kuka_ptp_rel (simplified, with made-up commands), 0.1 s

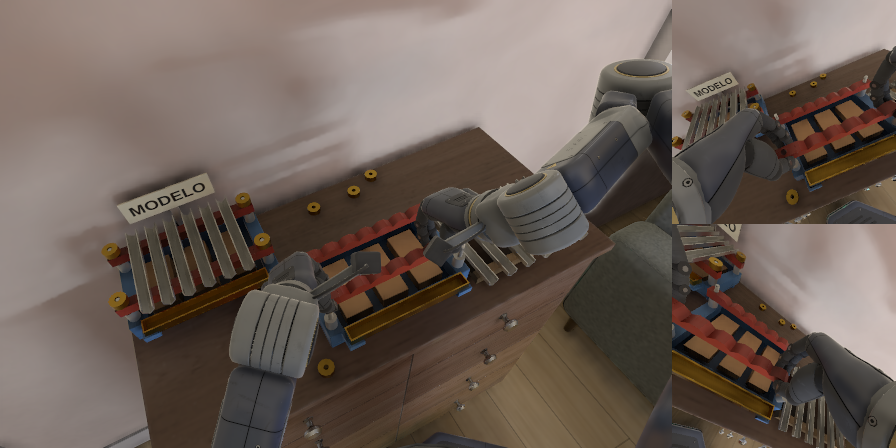R joints 28 77 -94 131 38 -106 100, 374 -77 1051, 5 -1 -100, 99 -10 5, 13, tips 15 32 124, 24 60 125, 7 60 125, -10 43 56, -22 42 51. L joints 67 45 -83 131 42 -83 49, 393 112 1052, -4 -34 -94, -99 10 0, 13, tips 15 -32 124, 24 -60 126, 7 -60 125, -10 -42 56, -22 -42 51. Torso joints 666. Base. Camera 115 224 1588, 56 -28 -78, -53 -85 -7

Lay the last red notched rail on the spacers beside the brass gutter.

R: PTP_REL {A1 0.36, A2 0.21, A3 -0.35, A4 0.17, A5 -0.01, A6 0.37, A7 0.15}
R: GRIP(0.5)
L: PTP_REL {A1 -0.03, A2 -0.18, A3 -0.35, A4 -0.01, A5 -0.40, A6 0.09, A7 0.11}
L: GRIP(0.0)
